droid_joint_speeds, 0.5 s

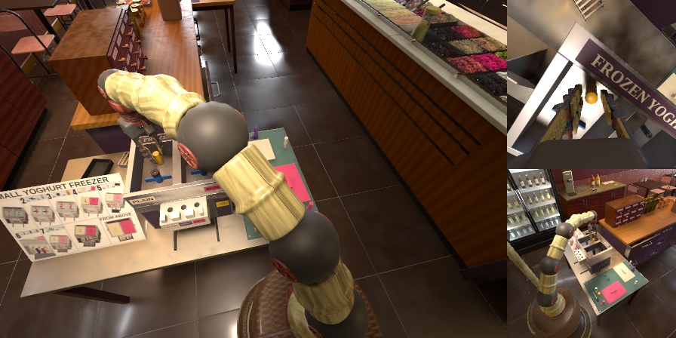R joints -36 33 16 59 0 72 -4, 625 426 267, 0 -1 -100, 64 -77 0, 34. Torso joints 132. Base. Camera 50 182 887, 57 -12 -81, -21 -98 1

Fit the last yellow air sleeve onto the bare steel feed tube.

[0.13, -0.43, 0.06, 0.35, 0.00, 0.02, -0.58, 0.69, 0.000, 0.000, 0.000, 0.000]
